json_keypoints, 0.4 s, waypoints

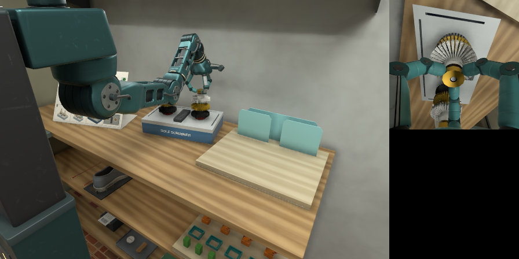R 692 106 1008, 0 -1 -100, -99 11 0, 30, tips 0 -23 137, 20 11 136, -21 12 137. Base. Camera -215 -488 1366, 73 51 -45, 57 -82 0
{"arm": {"points": [692.0, 106.7, 1127.6, 716.7, 103.3, 1007.5, 666.5, 108.8, 1007.7], "thumb": [0.0, -23.3, 136.7], "index": [19.6, 11.3, 136.1], "middle": [-21.3, 12.3, 136.8]}, "base": [0.0, 0.0, 0.000]}

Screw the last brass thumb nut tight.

{"arm": {"points": [691.7, 107.0, 1126.8, 703.2, 95.6, 1006.8, 679.2, 117.6, 1006.9], "thumb": [0.0, -14.8, 130.9], "index": [9.8, 5.7, 128.7], "middle": [-9.6, 5.7, 128.4]}, "base": [0.2, 0.0, 0.000]}
